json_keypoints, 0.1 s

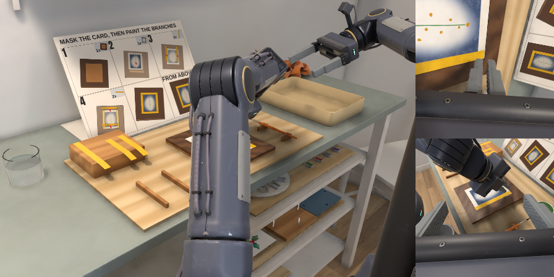R 530 -260 222, 11 91 -41, 99 -13 0, 110. L 617 -78 66, 58 20 -79, 75 26 61, 6. Base. Camera -265 373 506, 81 -37 -45, -41 -91 3
{"right": {"points": [515.9, -368.5, 271.2, 465.1, -251.7, 222.3, 594.1, -268.0, 222.2]}, "left": {"points": [547.4, -101.6, 161.1, 626.4, -74.1, 74.1, 606.9, -80.9, 58.2]}, "base": [0.0, 0.0, 0.000]}

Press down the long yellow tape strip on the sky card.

{"right": {"points": [515.7, -368.5, 271.3, 464.8, -251.7, 222.4, 593.8, -267.9, 222.3]}, "left": {"points": [565.7, -95.1, 147.7, 646.0, -67.6, 61.7, 625.1, -74.8, 44.5]}}
